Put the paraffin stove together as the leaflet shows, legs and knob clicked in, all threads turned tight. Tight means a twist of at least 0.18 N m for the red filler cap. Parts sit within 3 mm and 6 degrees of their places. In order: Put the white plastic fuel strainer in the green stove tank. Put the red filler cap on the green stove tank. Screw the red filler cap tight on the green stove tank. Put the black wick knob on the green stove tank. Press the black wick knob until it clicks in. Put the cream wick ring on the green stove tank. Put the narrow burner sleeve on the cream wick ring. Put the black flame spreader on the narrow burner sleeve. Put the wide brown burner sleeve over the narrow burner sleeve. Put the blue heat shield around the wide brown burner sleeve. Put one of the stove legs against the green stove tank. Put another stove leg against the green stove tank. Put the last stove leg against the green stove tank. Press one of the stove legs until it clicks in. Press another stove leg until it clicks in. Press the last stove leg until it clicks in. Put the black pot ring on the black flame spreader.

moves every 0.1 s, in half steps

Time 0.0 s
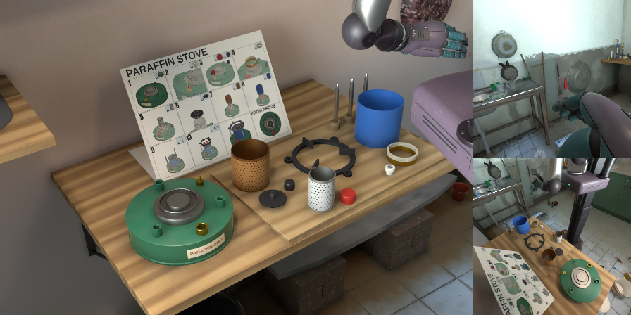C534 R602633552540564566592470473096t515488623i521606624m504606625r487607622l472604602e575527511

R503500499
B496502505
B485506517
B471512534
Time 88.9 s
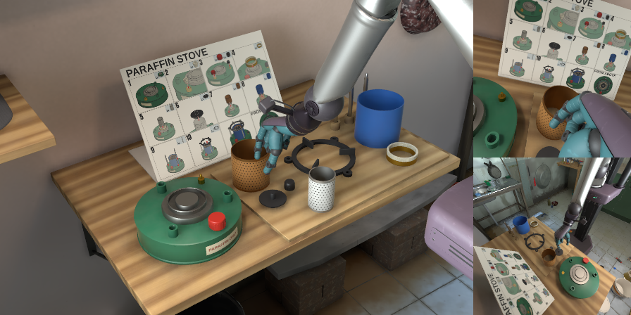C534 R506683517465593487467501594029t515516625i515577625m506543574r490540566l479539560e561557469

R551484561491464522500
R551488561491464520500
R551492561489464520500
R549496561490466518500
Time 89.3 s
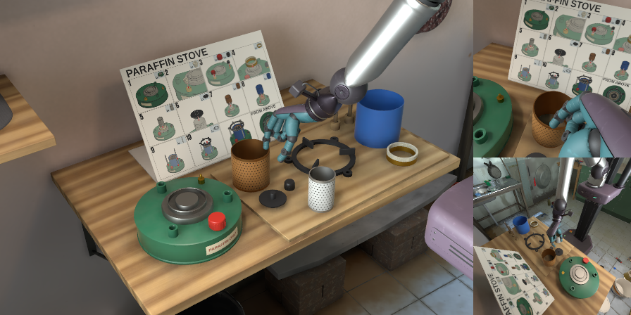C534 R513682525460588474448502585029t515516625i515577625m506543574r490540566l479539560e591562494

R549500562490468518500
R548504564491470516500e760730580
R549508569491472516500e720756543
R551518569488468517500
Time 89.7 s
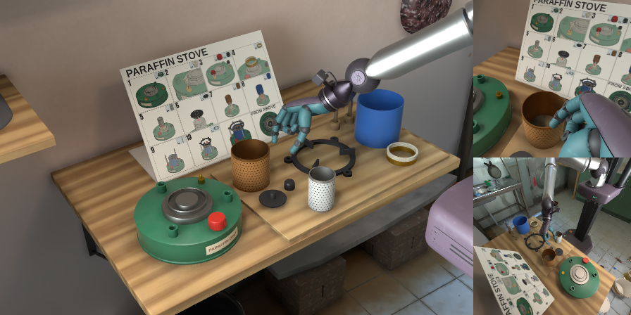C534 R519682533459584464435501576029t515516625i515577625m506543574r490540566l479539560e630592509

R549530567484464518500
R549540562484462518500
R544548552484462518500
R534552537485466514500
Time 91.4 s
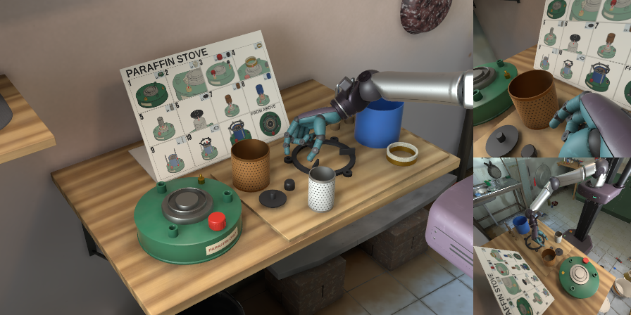C534 R528697545464571439414500551029t515516625i515577625m506543574r490540566l479539560e635639506

hold
hold
R501500498t500501500i500499500
R497510491t500503500i500497500
R491522482t500508499i500493499m500500498r500501498l500500498
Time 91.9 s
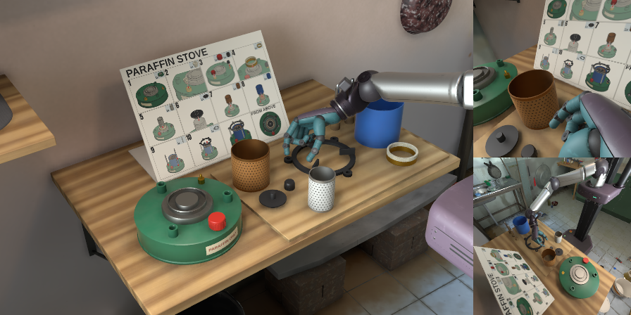C534 R528698545464571439414500551028t515517625i515576625m506543574r490540566l479539560e634640506

R486534472t500502500i500498500m500501500r500500499l500500499
R483540467502498501500t500506499i500495499m500500499r500500499e491508501
R483542467t500498500i500501500m500500501r500500501l500500501e491500503
R483540469t500498500e487494506
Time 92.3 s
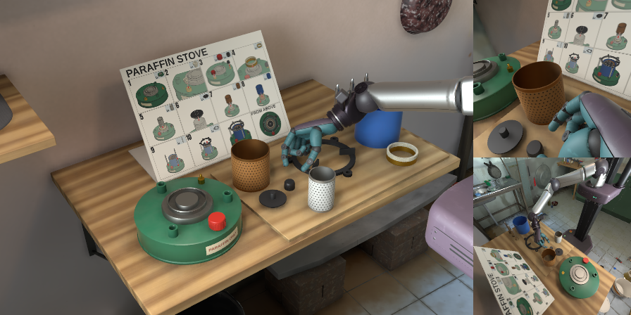C534 R526704540465571439414500550020t515523624i515572625m506543573r490540565l479539559e634641506

R484536472i500502501e489500503
R485534474t500504500i500497500e489502501
R489530477i500496500e489500503
R490526480t500505500i500496500e489498503
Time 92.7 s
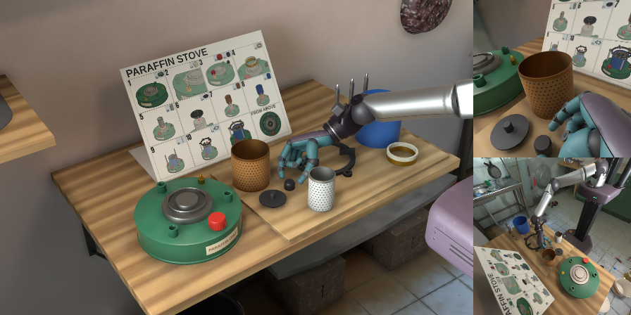C534 R523709536465571439414500550019t515523624i515571625m506543574r490540566l478539560e632641507

Rt500504500i500496500
R498508493t500503500
Rt500503500i500496500
Rt500503500i500496500
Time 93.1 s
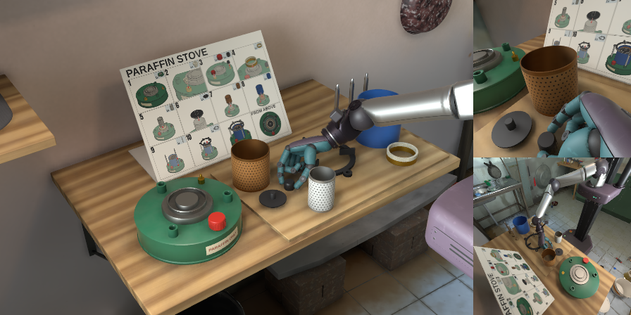C534 R523712535465571439414500550013t515527624i516567625m506543574r490540566l478539560e631641507

Rt500504500
Rt500501500i500499500
Rt500505499i500495499m500500499r500500499l501500499
Rt500507498i500492498m500500497r500500497l501500497
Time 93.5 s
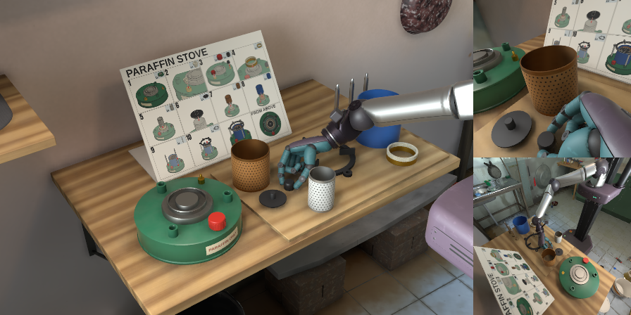C534 R523712535465571439414500550012t515528624i516566626m506543574r490540566l479539559e631641507

Rt500509498i501491498
Rm500500497r500500497l501500497
R501494498i501491498m500500497r500500497
R499478496t501509498m500500497r500500497l500500498
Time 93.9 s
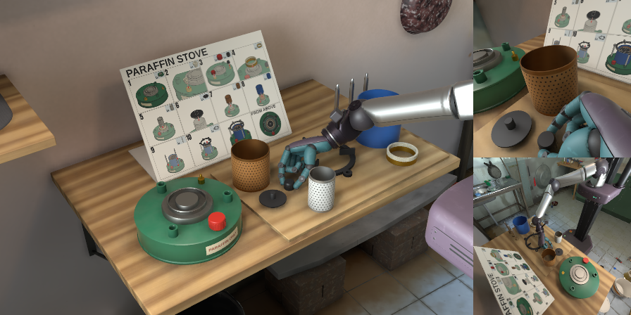C534 R523712535465571439414500550010t515529624i515565625m506544570r490540562l479539556e631641507

R500456494500502500500m500500497r500500497l500500498
R498424487m500500497r500500497l500500498
R496398482500504500500
R496378475m500500497r499501498l500501498
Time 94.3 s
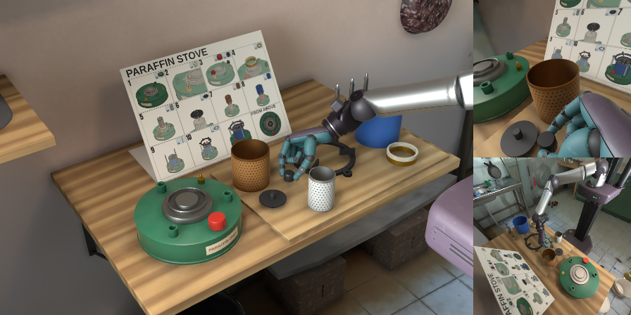C534 R522702534464571440414500551010t515529624i515565625m506544566r491540558l479539553e634634508

R495366471500504500500
R495358469500504500500t501510497i502491497m500501498e533398502
R490356467500504500500t501511497i502489497r500501499l500501499
R477360467500506500500m500501499
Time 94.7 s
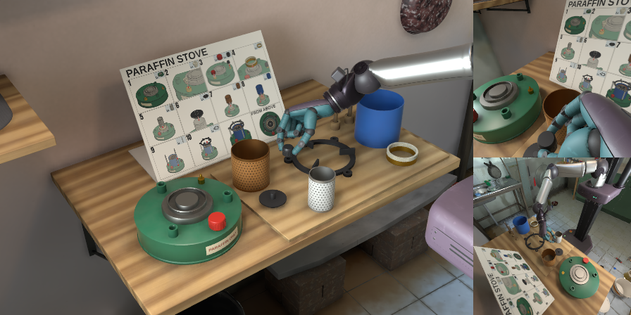C534 R521681530463572441415500553010t515530624i516564625m506544563r490541557l479541552e639617509

R456374467499506502500r500501499l500501499
R425422473497506501500r500502499
R397474481
R379522491500506500500
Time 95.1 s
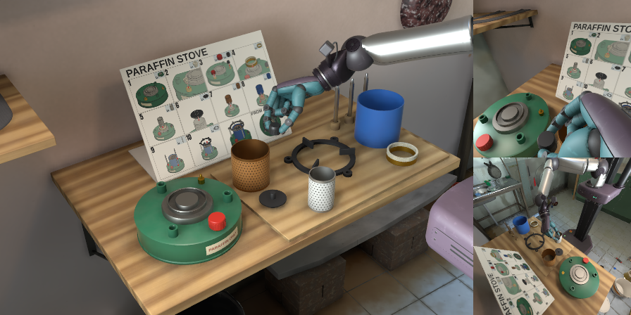C534 R511666525461571442417500556010t515530624i516564625m506545563r490543556l478542551e634605510

R373550496
R372566498502506501500
R374572498500506500500
R382572501
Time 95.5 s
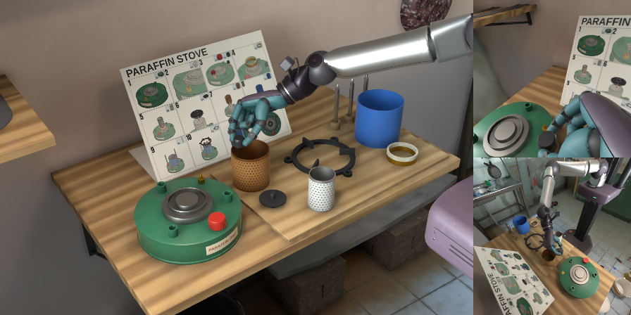C534 R491675525459571443418500558010t515530624i516565625m506545563r490543556l478542551e615611514

R390568502500506500500e386566494
R407562501
R424556500502504501500
R448548499
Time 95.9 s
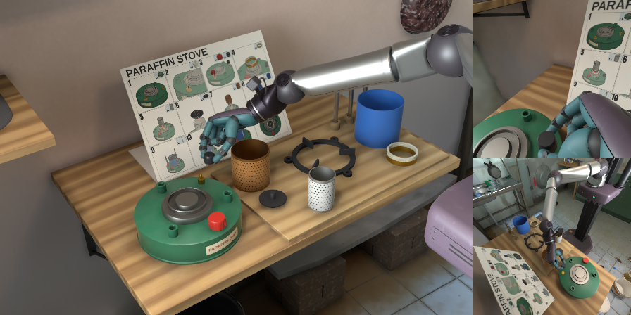C534 R476684526458571443420501559010t515530624i516565625m506545563r490543556l478542551e598620512

R468540500
R485526501
hold
R500504500
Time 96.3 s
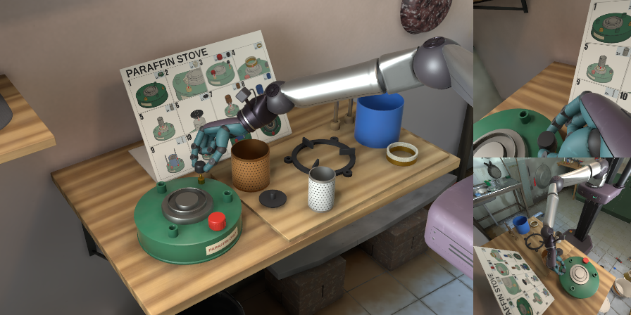C534 R470691526458571444420500560010t515530624i516564625m506545563r490543556l478542551e593625511

hold
hold
hold
R503500499499500502500
R503500499498500506500
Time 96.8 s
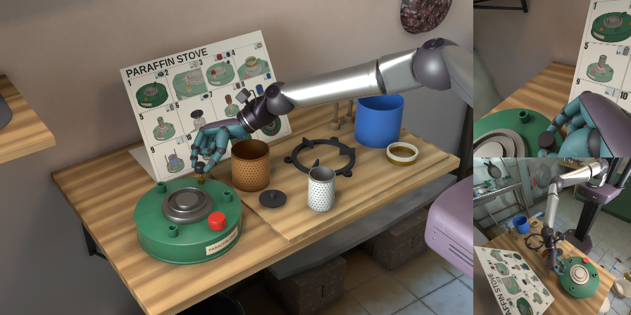C534 R470691526458571444420500560010t515530624i516564625m506545563r490543556l478542551e593625511

R504502499499500510500
R504502499498500512500
R505504497498500514500
R505504497498500514500
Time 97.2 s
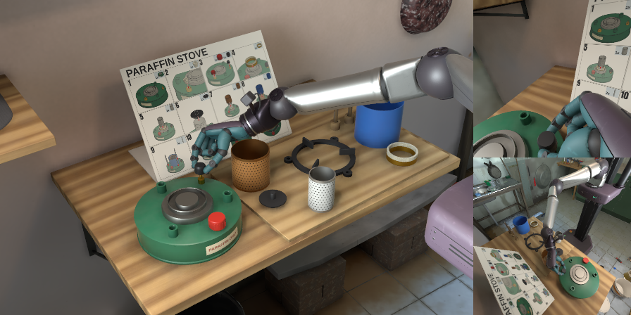C534 R470692526453568443420495560010t515530624i516564625m506545563r490543556l478542551e596630510

R504506499498500512500
R504508499
R504510499
R503510499
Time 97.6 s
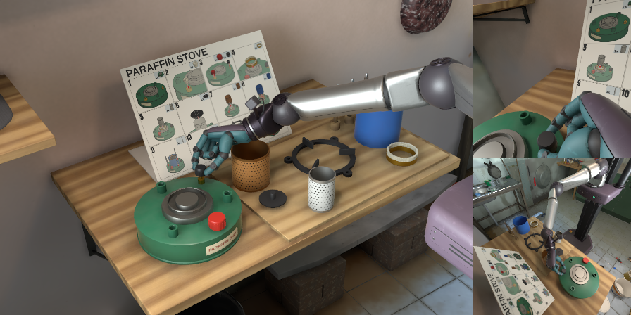C534 R471693526451565443420493560010t515530624i516564625m506545563r490543556l478542551e597635509

R503510499
R503512499
R503512499
R503512499
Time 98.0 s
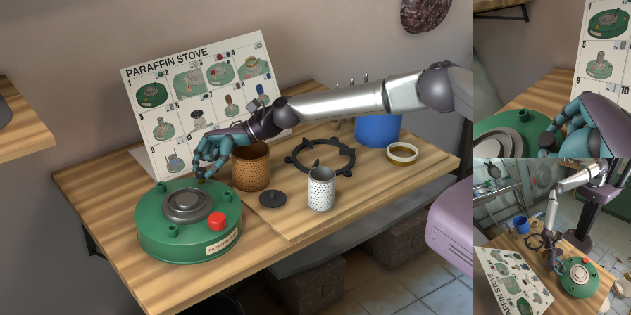C534 R471695526450565443421492560010t515530624i516565625m506545563r490543556l478542551e597637509

R501512498
R501512498
R503510499
R503498499
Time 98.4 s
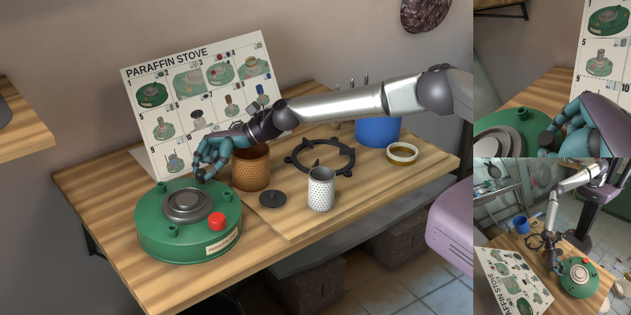C534 R471697526450565443421492560010t516530624i516565625m506545563r490543556l478542551e596638509

hold
hold
hold
hold
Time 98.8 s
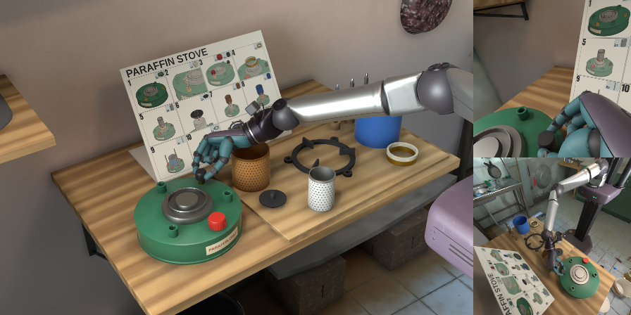C534 R471696526451565443420493560010t516530624i515565625m506545563r490543556l478542551e596638509

hold
R503496497t499507498i501491498
Rt500503499i500497499
R503496499t500499500i500501500
R503494499t500497500i500503500
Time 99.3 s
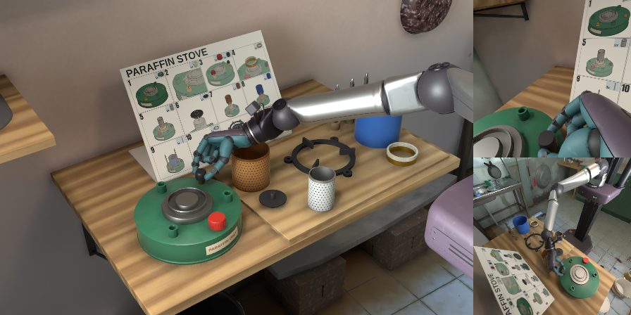C534 R471696526451565443420493560011t515530624i515566625m506545563r490543556l478542551e597638509

R504488501505504497500t501495500i501504500
R507480504512506496500t500489500i500509500m500499505r500498504l500498504
R509472503522510490500t500491500i500507500m500500506l500499503
R509470503531512489500m500500506r500498506l501498506
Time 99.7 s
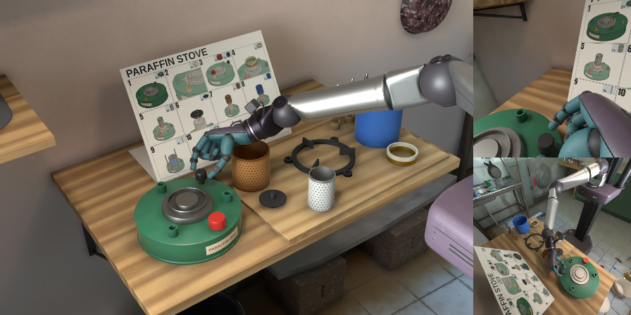C534 R471694527451569447422491562025t516520624i515575626m506544567r490541559l478540554e598632510

R506474496537514485500m500500506r500500504
R501482490541516484500m500499505r500500504l500500503
R499486485544518483500l500500502
R498488487544518483500r500500502l500500502
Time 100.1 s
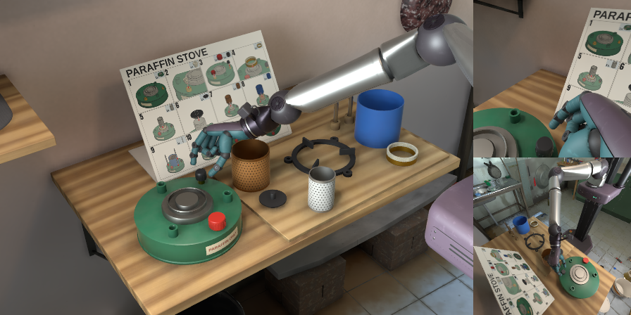C534 R471692526454582467426484565027t515518624i515576626m506544573r490541564l478539558e591609511

R499486489544518483500m500500501r500500502
R500486494546520482500
R499484496544518481500r500499501
R499482497542518482500
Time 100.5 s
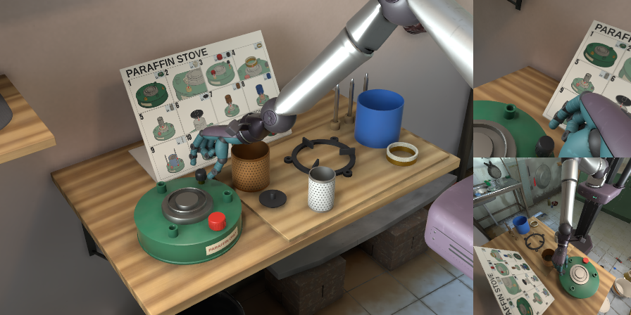C534 R471692525460591492430476568027t516518624i515576626m506544574r490541566l478539559e567585496

R499482497537516485500
R497488495532514487500
R498492493525510489500
R498496493518508491500
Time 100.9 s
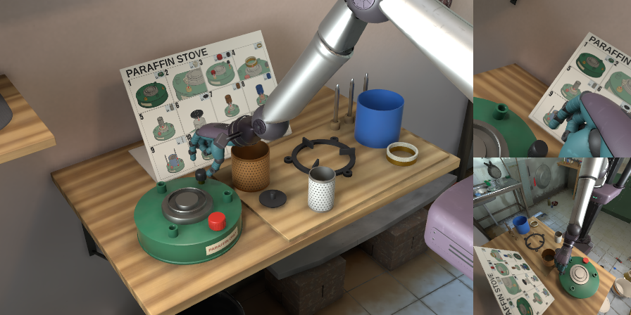C534 R470689525467594511434468568027t516518624i515576626m506544574r490540566l478539559e551577478

R501498496
R503498497506502496500
R503498499
hold
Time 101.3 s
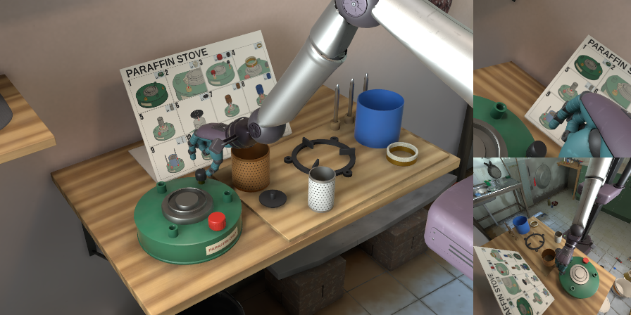C534 R470689525469594516434467568027t516518624i515576626m506544574r490540566l478539559e548577473

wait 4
R504500499
hold
hold
R504498499t504502501i500504500m500500501
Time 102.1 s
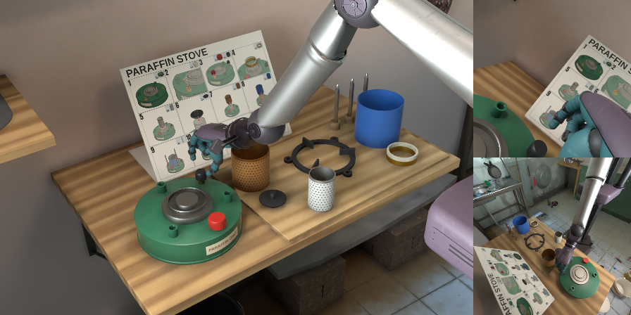C534 R470689525470594516434467568027t516518624i515576626m506544574r490540566l478539559e547577473

Rt527515499i501522498m499499515r500500505l500500501
Rt547537487i505542491m497529545r498509535l500500516
Rt546556469i508554478m497582543r494552553l492522541
Rt520563457i509540477m499601511r492596528l481566535
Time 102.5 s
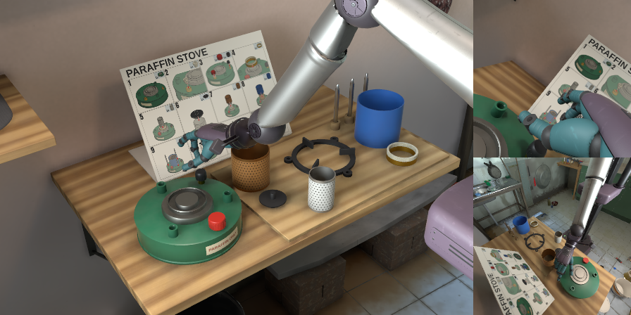C534 R471689525470594516434467568035t570564604i522628611m503599627r486570617l476550593e547577473

Rt494551462i507522483m501573484r495586498l481578507
Rt486528479i504510490r499546482l487554486
Rt490508496i500501499m500506495l496519488
Rt496493507i493479518m499478513r500494504l498502498
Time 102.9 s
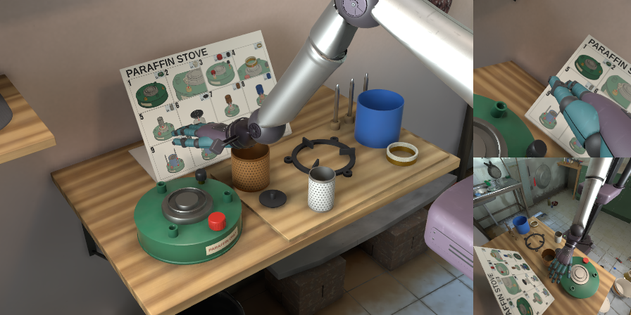C534 R471689525470594516434467568028t559601576i526640600m504647608r483638604l458618590e547577473

Rt494479513i490445530m499431515r502455517l502483510
Rt483466511i493420522m501405481r505414496l513441509
Rt471458500i498435508m503427454r507418458l518428482
Rt473464493i500466498m502469456r505454451l514446459
